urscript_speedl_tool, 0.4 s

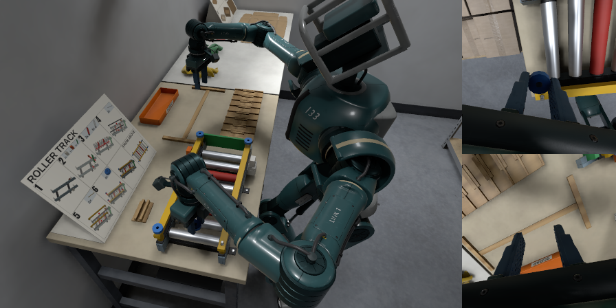R -120 612 1025, 1 100 0, -46 0 -89, 42. L -93 668 416, -1 100 -1, 54 1 84, 28. Base. Camera 843, 0 70 71, 100 0 0

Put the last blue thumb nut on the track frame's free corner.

speedl(in_tool([0.000, 0.000, 0.000, 0.00, 0.00, 0.00]), a=5) # right
rq_move(158) # right
speedl(in_tool([-0.112, 0.042, 0.048, 0.00, -0.01, -0.22]), a=5) # left
rq_move(216) # left
set_base([0.000, 0.000, 0.000])
